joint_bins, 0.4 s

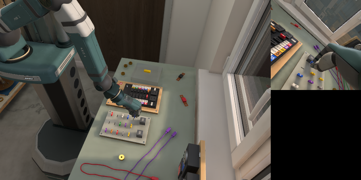R joints -85 53 116 -30 0, 95 532 769, 1 9 -100, 9 99 9, 0, tips 15 40 124, 16 55 125, 7 44 63. Torso joints 645. Base. Camera 628 657 1533, -66 -15 -73, -21 98 -1

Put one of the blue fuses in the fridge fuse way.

133 127 121 136 128 1 128 128 128 128 128 128 128 128 128 128 128 128 128
